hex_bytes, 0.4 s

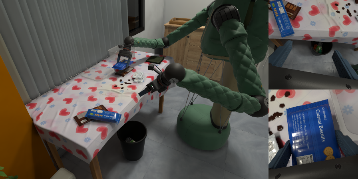R -119 597 1317, -31 80 -51, -86 0 51, 91. L 55 479 730, -52 71 47, 67 0 74, 89. Base. Camera 1430, -1 54 84, 100 3 0

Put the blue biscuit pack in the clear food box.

8A980271F80080080030E800800800800800800306800800800
